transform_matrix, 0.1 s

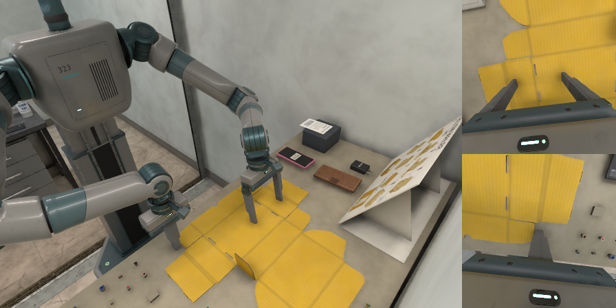R 542 -77 12, 1 0 -100, -5 -100 0, 0. L 666 205 16, 17 -1 -98, -5 -100 0, 119. Base. Camera 1050 -301 715, -58 56 -60, 73 68 -8
right matrix: 0.999 -0.050 0.009 0.542 -0.050 -0.999 0.004 -0.077 0.009 -0.004 -1.000 0.012; gripper: 0.000
left matrix: 0.984 -0.053 0.173 0.666 -0.052 -0.999 -0.010 0.205 0.173 0.001 -0.985 0.016; gripper: 0.119
base: 0.000 0.000 0.000

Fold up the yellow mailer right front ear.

right matrix: 0.999 -0.048 0.004 0.543 -0.048 -0.999 -0.001 -0.069 0.004 0.000 -1.000 0.009
left matrix: 0.983 -0.054 0.173 0.666 -0.052 -0.999 -0.014 0.204 0.174 0.004 -0.985 0.006
